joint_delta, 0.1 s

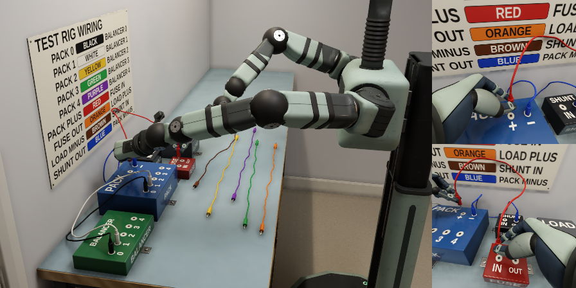R joints 116 -3 39 84 14 17 33, 622 92 94, 16 68 -71, 96 -26 -4, 0, tips 12 31 105, 13 51 106, 6 38 54, -9 36 48. L joints 106 35 41 56 0 -20 -6, 733 246 132, 20 -68 -70, -97 -26 -3, 2, tips 14 -28 105, 13 -48 106, 5 -38 55, -8 -35 48. Torso joints 685. Base. Camera 264 1348 678, 17 -90 -40, -98 -19 1

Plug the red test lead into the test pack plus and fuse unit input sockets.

R487493490502496524493499t501508498i501492498m500500500r500500500 L482500499501483521490498t501492498i502509497m500500500r500500500 B500500500
